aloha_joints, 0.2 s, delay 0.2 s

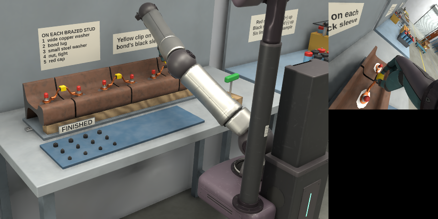R joints -18 57 -70 34 21 93 67, 682 -116 972, 1 0 -100, 1 -100 0, 7, tips 15 31 124, 15 61 126, 7 45 64, -10 41 58, -21 40 53. Torso joints 472. Base. Camera -711 1003 1539, 71 -57 -41, -61 -79 4
[-0.309, 0.994, -1.228, 0.598, 0.359, 1.631, 1.168, 0.07, 0.015, 0.031, 0.124, 0.015, 0.061, 0.126, 0.007, 0.045, 0.064, -0.010, 0.041, 0.058, -0.021, 0.040, 0.053, 0.472, 0.000, 0.000, 0.000]

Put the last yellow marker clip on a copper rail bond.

[-0.298, 1.007, -1.227, 0.584, 0.361, 1.643, 1.189, 0.00, 0.016, 0.040, 0.122, 0.017, 0.052, 0.123, 0.007, 0.045, 0.064, -0.010, 0.042, 0.057, -0.021, 0.040, 0.053, 0.472, 0.000, 0.000, 0.000]
